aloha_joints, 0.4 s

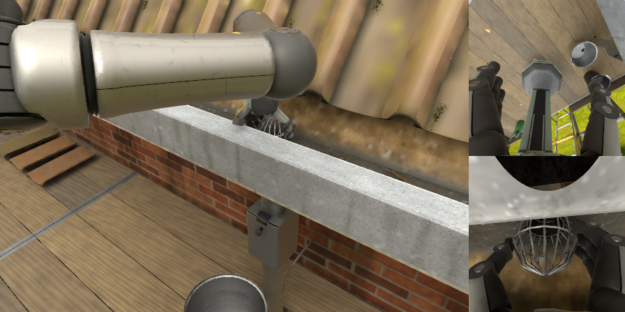R joints 58 73 -62 82 -72 -28 50, 547 -614 853, 25 -31 -92, 74 67 -3, 90, tips 0 -57 145, 23 44 147, 0 51 147, -23 49 147. L joints 130 -3 -122 77 -66 46 -102, 559 -28 1086, 0 0 -100, 0 -100 0, 126, tips 0 76 145, 23 -74 147, 0 -74 147, -23 -74 147. Torso joints 708. Camera -295 -461 1352, 82 -4 -57, -9 -99 -6
[2.265, -0.046, -2.132, 1.349, -1.152, 0.802, -1.775, 1.00, 0.000, 0.076, 0.145, 0.023, -0.074, 0.147, 0.000, -0.074, 0.147, -0.023, -0.074, 0.147, 1.021, 1.269, -1.090, 1.437, -1.263, -0.495, 0.875, 0.71, 0.000, -0.057, 0.145, 0.023, 0.044, 0.147, 0.000, 0.051, 0.147, -0.023, 0.049, 0.147, 0.708]

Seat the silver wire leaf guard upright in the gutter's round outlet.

[2.266, -0.045, -2.132, 1.351, -1.152, 0.801, -1.775, 1.00, 0.000, 0.076, 0.145, 0.023, -0.074, 0.147, 0.000, -0.074, 0.147, -0.023, -0.074, 0.147, 1.050, 1.291, -1.066, 1.492, -1.338, -0.494, 0.922, 0.86, 0.000, -0.064, 0.145, 0.023, 0.061, 0.147, 0.000, 0.062, 0.147, -0.023, 0.061, 0.147, 0.708]
